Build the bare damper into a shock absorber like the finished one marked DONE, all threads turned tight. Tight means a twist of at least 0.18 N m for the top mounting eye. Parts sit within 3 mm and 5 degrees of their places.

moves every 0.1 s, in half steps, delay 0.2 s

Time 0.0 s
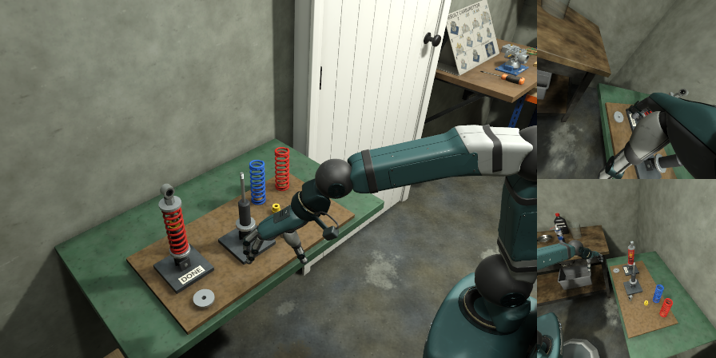C537 R500675412500600499400500507096t515488623i521606624m504606625e616607409

hold
R500496500
R500486500e500486500
R500472500e500470500
R500460500e500460500
R500452500e502458501
R500450500e502458501
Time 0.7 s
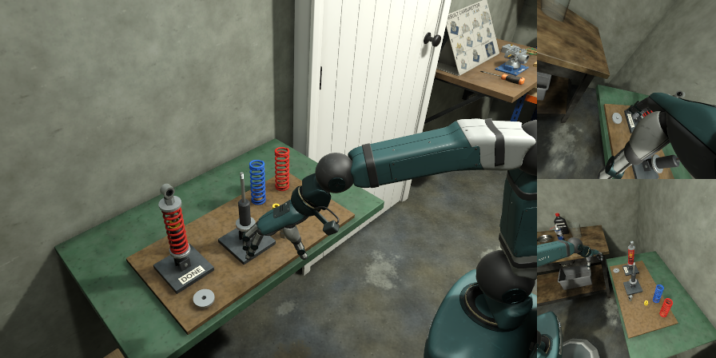C537 R500670412500600499400500507096t515488623i521606624m504606625e616604409

R502454501e500458500
R500456500e500458500
R500458500e500458500
R500460500e500458500
R500460500e500458500
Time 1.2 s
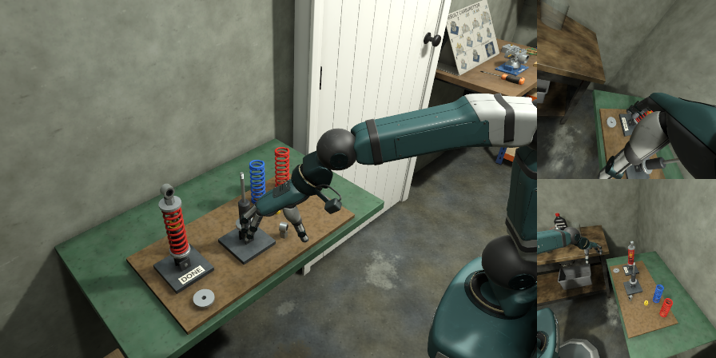C537 R500656412500600499400500507096t515488623i521606624m504606625e616590409

R500458500e500458500
R500460500e500458500
R500458500e500458500
R500460500e500458500
R502468501e500458500
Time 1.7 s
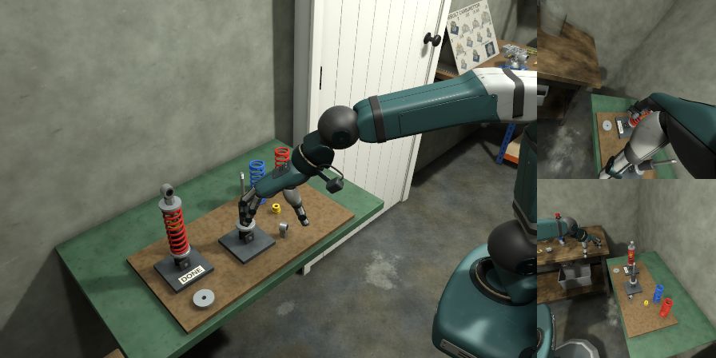C537 R500644412500600499400500507096t515488623i521606624m504606625e616579409

R502480501e498468499
R499492502
hold
hold
hold
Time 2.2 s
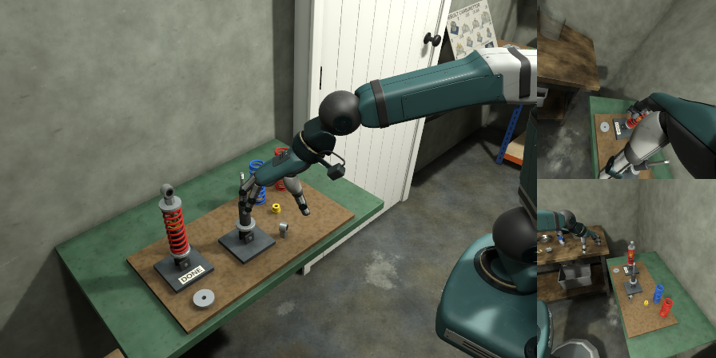C537 R500640412500600499400500507096t515488623i521606624m504606625e616572409

hold
B502500500
B512500500
B527500500
B541500500
B549500500
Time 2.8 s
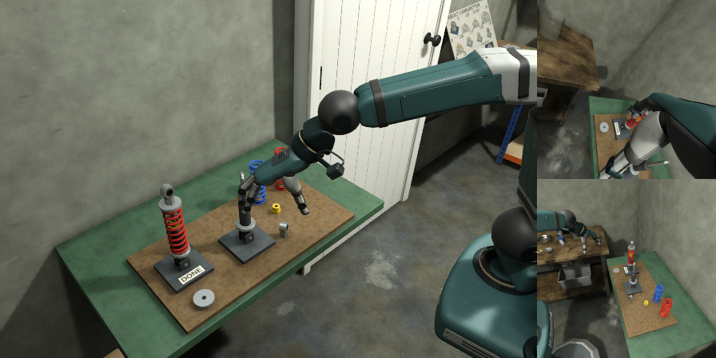C537 R498639414500600500400500507096t515488623i521606624m504606625e611572413

B550500500
B543500500
B531500500
B515500500
hold
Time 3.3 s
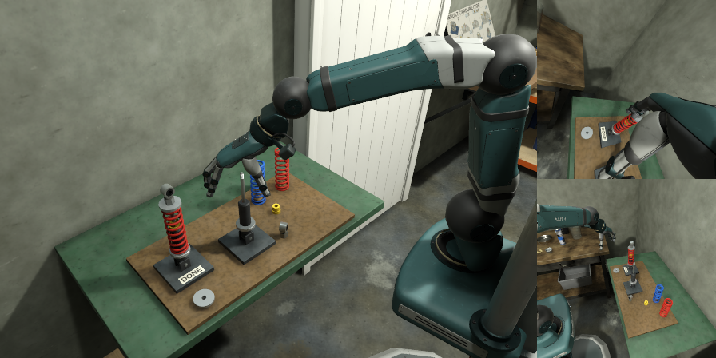C537 R479640429500600499400501507096t515488623i521606624m504606625e595572425

hold
R502468501498504499500t500509501i500491501m500491500 B501500500
R497436503495508497500t500512501i500488501m500488500
R498406506493512496500t500514501i500487500m500488500
R503386505491514495500t500510500i500490500m500489500
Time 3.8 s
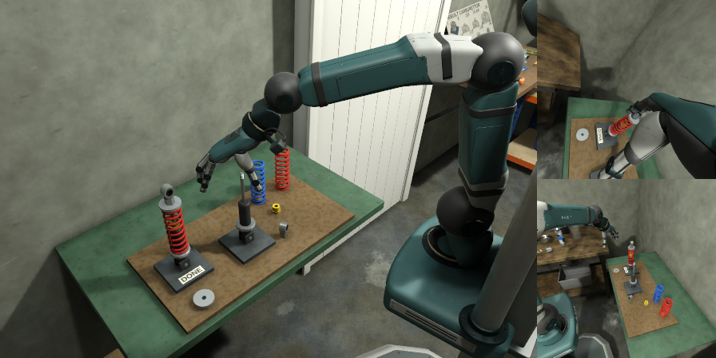C537 R476635431501600498400501509092t515493624i521599626m504601625e592572428

R504378509491516495500t500510501i500494501m500496500
R502380515489518493500t500503500i500497500m500496500
R504382518488522493500t500510500i500493500m500497500
R506382522488524493500t501521498i500486499m500493499
R510384534488528493500t500504500i500497500m500497500
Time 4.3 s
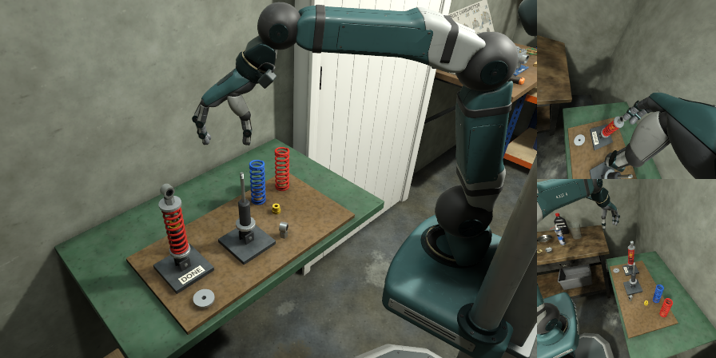C537 R476607433504599490403507522066t515507625i521587626m504590625e590573429

R510390546486534492500t500491500i500507500m500501500
R518412565484540491500
R522438580484546491500
R529474595484550491500
R531516608486552492500
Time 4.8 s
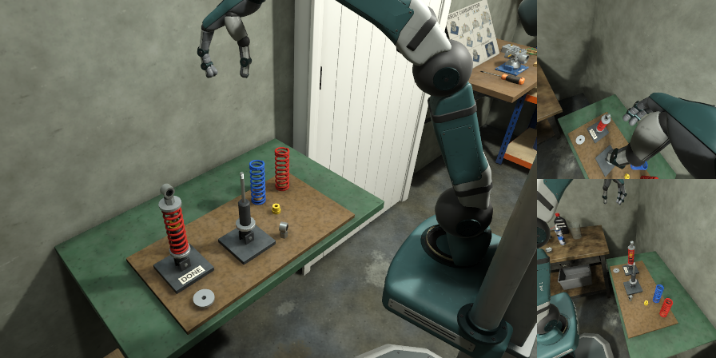C537 R479577443506597475414518548061t515510625i521586626m504587625e572577433

R533548608487548494500t500499500
R533570602491542495500
R531584595493536496500
R528592590493534496500
R527600586492534498500
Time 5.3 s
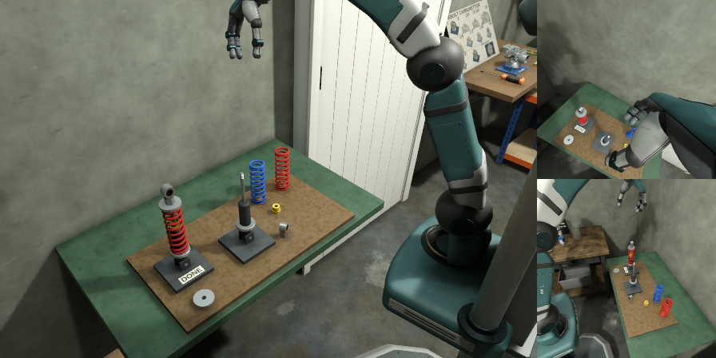C537 R487582468497592461445531577066t515507625i521587626m504587625e575577439

R526604579494532498500
R525608571494530498500
R522610564492530498500
R522614558492528498500
R519614553494526498500
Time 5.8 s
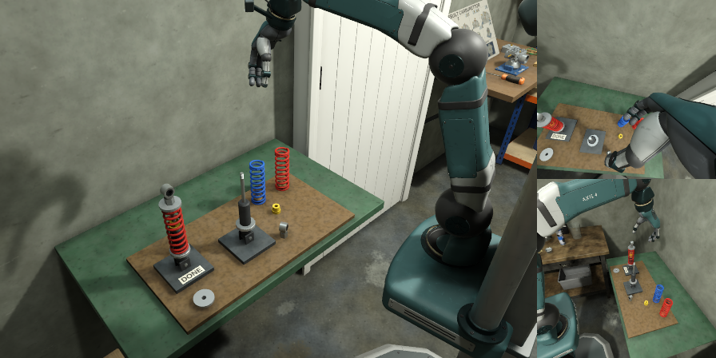C537 R493612490485589456474539588066t515506625i521587626m504587625e584575440

R517614546494524498500
R516616541494524498500
R514618535492522498500
R513618530492522498500
R512620526494520498500
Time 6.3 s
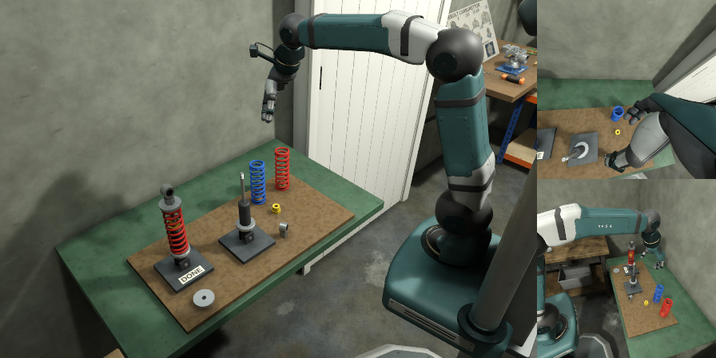C537 R497643502476586455497546589066t515506625i521587626m504587625e581576445

R509620521494520498500
R508620517494520498500
R507620514494518498500
R505620512494516498500
R504620509494516498500
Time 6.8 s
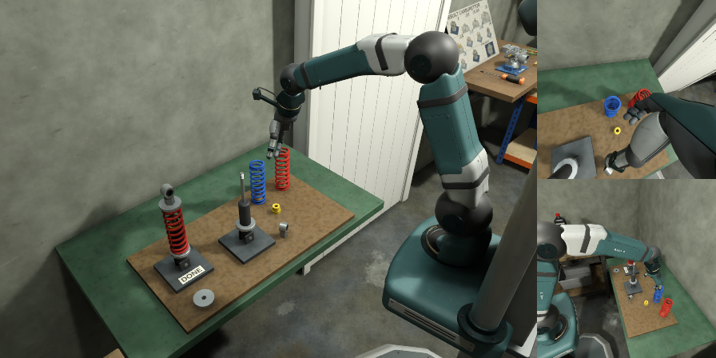C537 R498673507470584454513551585066t515506625i521587626m504587625e575580452

R503604505496514499500
R501578502498510499500
R502546501
R502522501500502500500
hold
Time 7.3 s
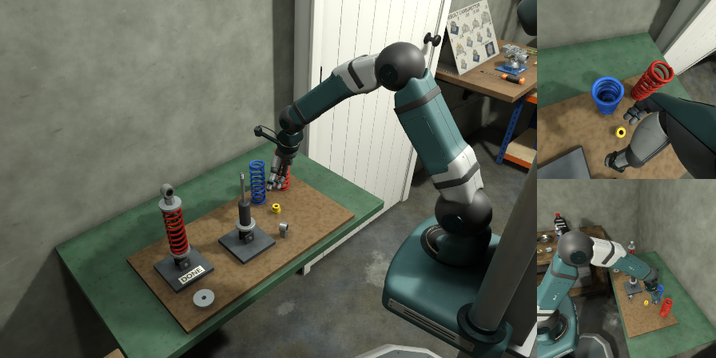C537 R499704509465582455525555580066t515506625i521587626m504587625e563589463

R501502502
hold
R500500500
hold
hold
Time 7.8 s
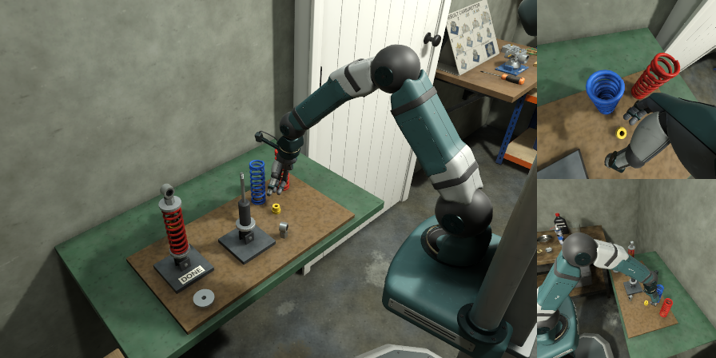C537 R499706509465582455525555580066t515506625i521587626m504587625e563590463

R500468500501492498500
R498432501502484499500
R498400499503472497500
R498382499505462495500
R498374499505456495500
R499374498506454493500
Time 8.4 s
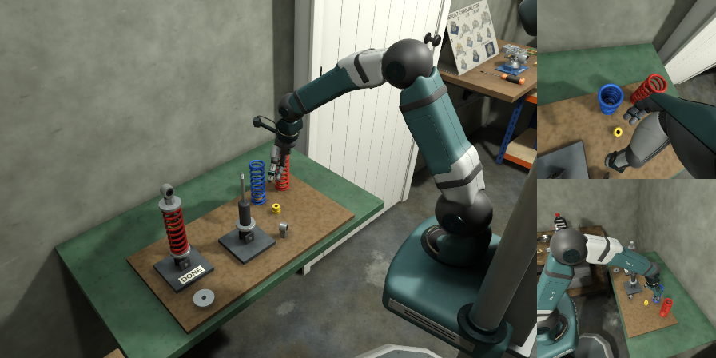C537 R499689509474584452513553584066t515506625i521587626m504587625e567586459

R497374497506450493500
R497374495506448493500
R500376494506446493500
R503376490506442491500
R506376487508434492500
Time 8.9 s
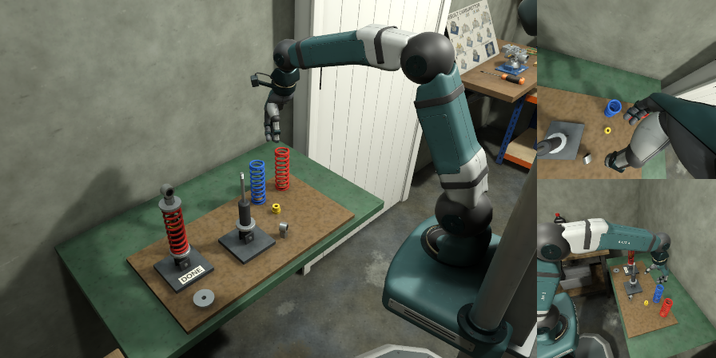C537 R500654509501587451476547585066t515506625i521587626m504587625e575580452

R511390480508426492500
R525444469509422490500
R535506462509422490500
R536566464508436492500
R531604471506450493500
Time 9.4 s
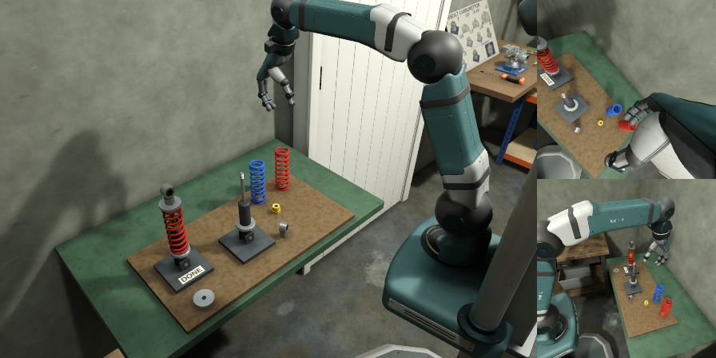C537 R506630504536589472430545556066t515506625i521587626m504587625e577578449

R518622480505454495500
R507624489505456495500
R494624500505456495500
R483622510505458495500
R474620518505458495500
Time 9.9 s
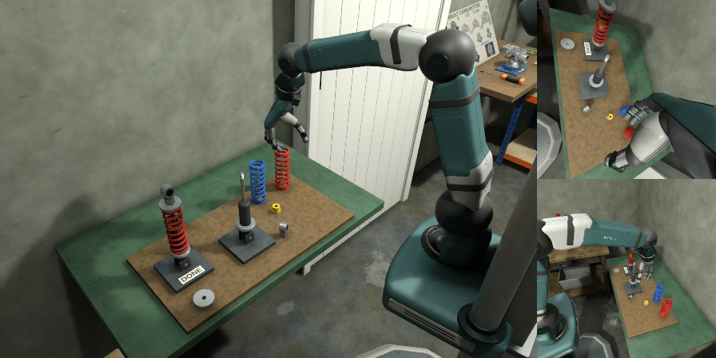C537 R512660499548588498414547520066t515506625i521587626m504587625e580576445

R467618522507458498500
R467616524507458498500
R470614521507460498500
R480594513505468497500
R490570506504478499500
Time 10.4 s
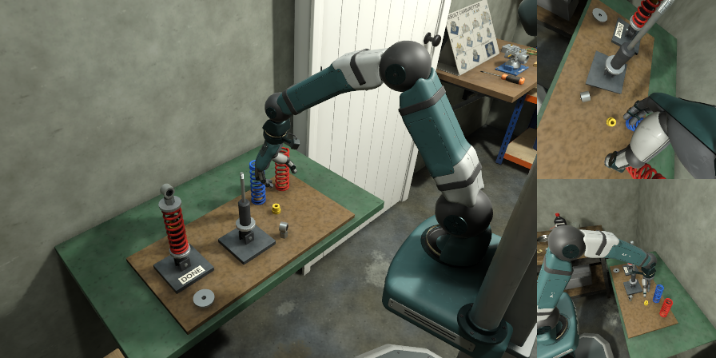C537 R504692506547585522415551487066t515506625i521587626m504587625e565585455

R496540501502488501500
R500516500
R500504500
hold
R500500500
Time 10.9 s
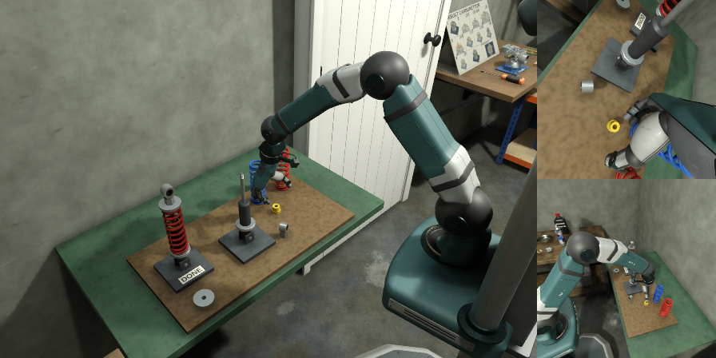C537 R502706507544584531418552476066t515506625i521587626m504587625e557592460

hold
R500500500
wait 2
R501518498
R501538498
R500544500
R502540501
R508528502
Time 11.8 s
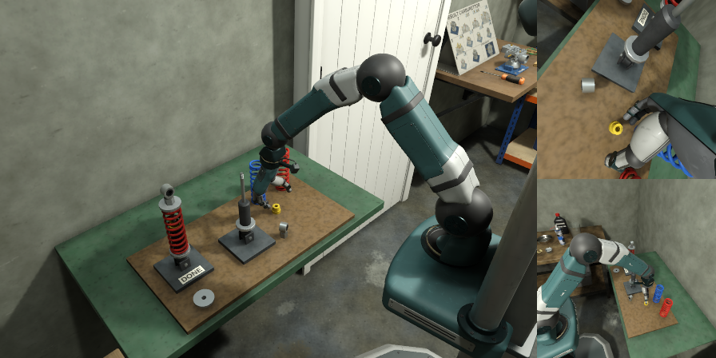C537 R502713507545584531418552476066t515506625i521587626m504587625e555595462

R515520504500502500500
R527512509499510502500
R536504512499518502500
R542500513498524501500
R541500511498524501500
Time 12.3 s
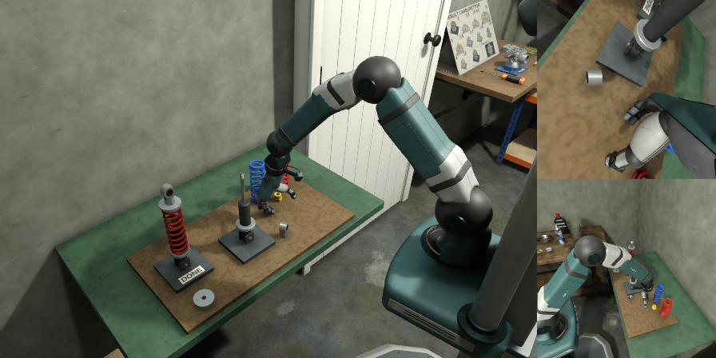C537 R506717509545584528416551481066t515506625i521587626m504587625e555596464

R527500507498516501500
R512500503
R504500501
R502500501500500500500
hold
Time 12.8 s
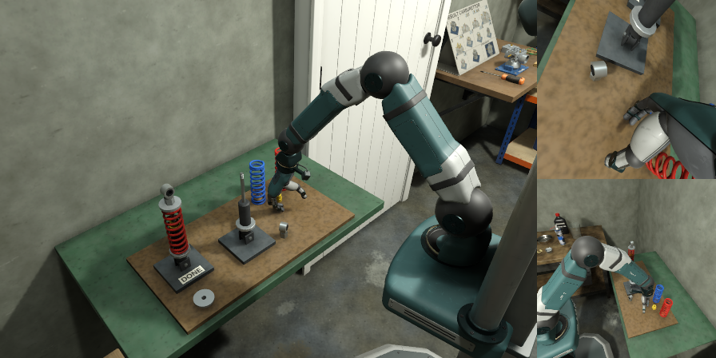C537 R513717510548585520414551492066t515506625i521587626m504587625e559594465

hold
R499470502
R500436500
R502406499
R502388501
R499378502
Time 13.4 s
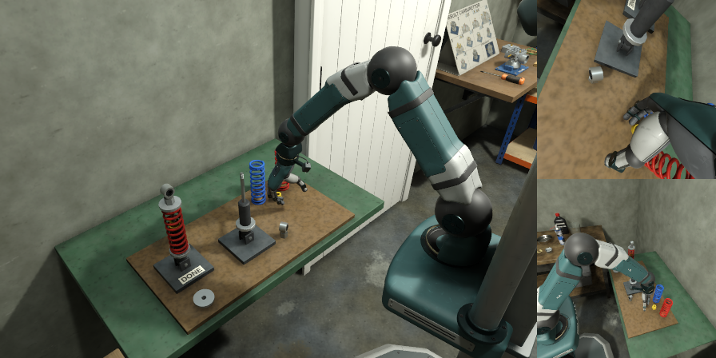C537 R514708510548585520414550492066t515506625i521587626m504587625e561591463

R500378500
R502378501
R501378502
R501380502
R499382502
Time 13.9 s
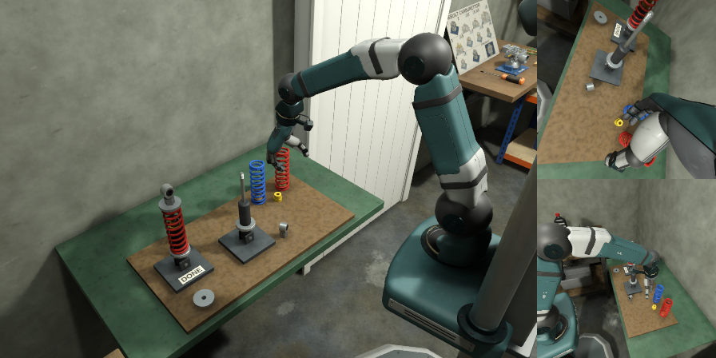C537 R514675510548585521414550492066t515506625i521587626m504587625e573581452

R500380500
R502386501
R502406501
R501432502
R499464502
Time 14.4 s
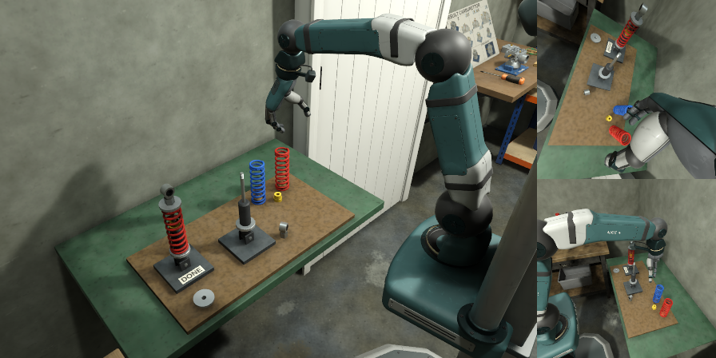C537 R514642510548585521414550492066t515506625i521587626m504587625e580577447

hold
hold
hold
hold
B500500506
B501500516
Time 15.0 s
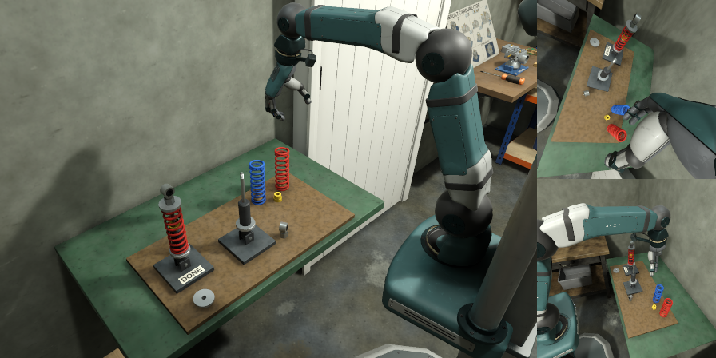C537 R514636510548585520414551492066t515506625i521587626m504587625e580577447

B502500528
B502500539
B503500549
R501498498 B504500557
B504500564
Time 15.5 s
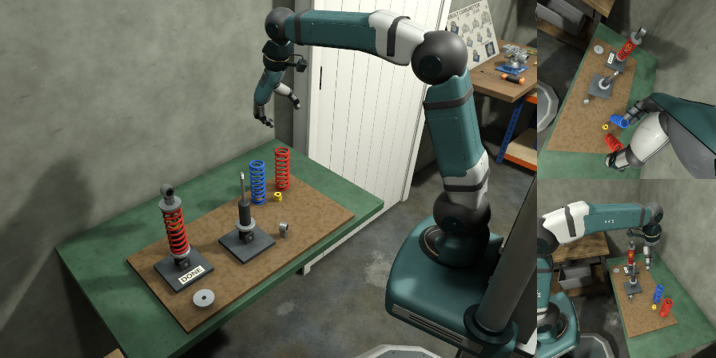C537 R505636501546585525415551484066t515506625i521587626m504587625e577577445

R498500499 B504500569
R501500498 B505500574
B505500576
B505500578
B505500576
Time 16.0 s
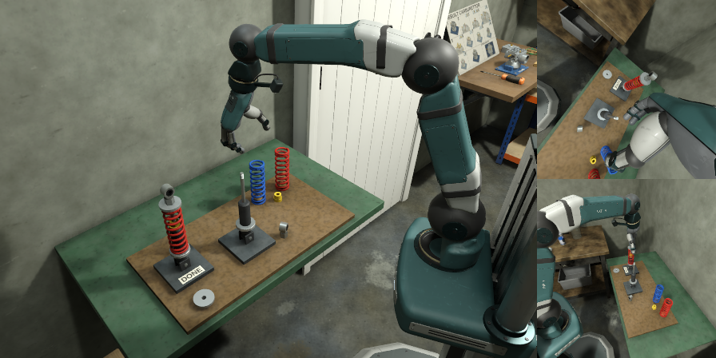C537 R483636467537585537423551460066t515506625i521587626m504587625e568577433

B505500573
B505500570
B505500564
B504500555
B503500546
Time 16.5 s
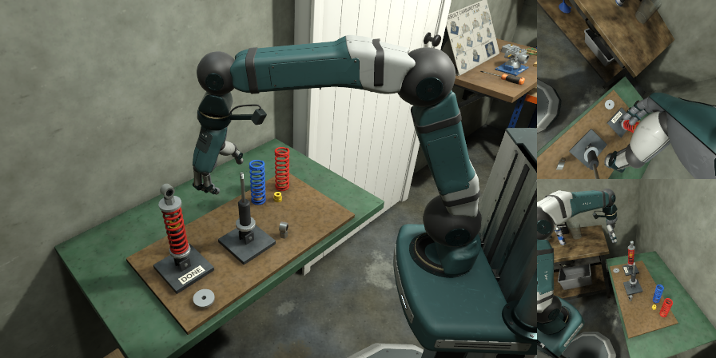C537 R473636431526585546437551441066t515506625i521587626m504587625e564577422

B502500537
R499500502 B502500526
B501500515
R499500504
hold
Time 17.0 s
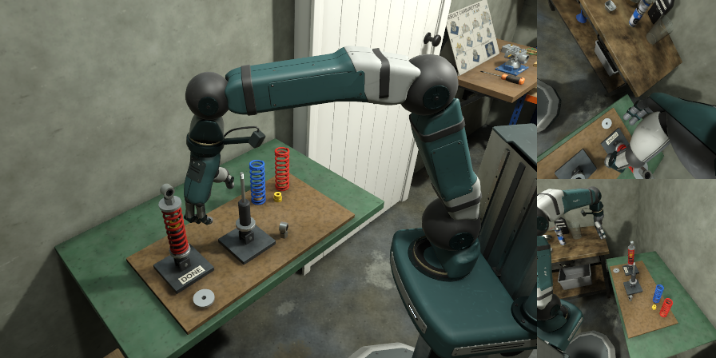C537 R471636414520585549445551433066t515506625i521587626m504587625e562577416

hold
hold
hold
R500468500499504502500t500502500i500497500m500496500
R501434502499506504500t500511500i500489500m500488500
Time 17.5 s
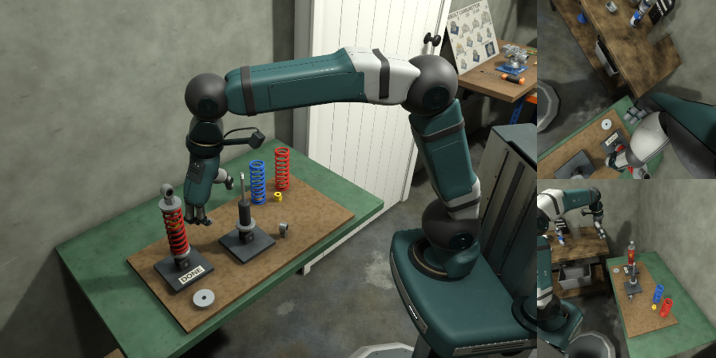C537 R471636414520585549445551433066t515506625i521587626m504587625e562577416

R502406507498510506500i500489500
R503386511498514508500t500509500i500495500m500495500
R504380518496518507500t500503500i500497500m500498500
R505378526496522507500t500499500
R511384538495526509500t500506499i500493499m500496500
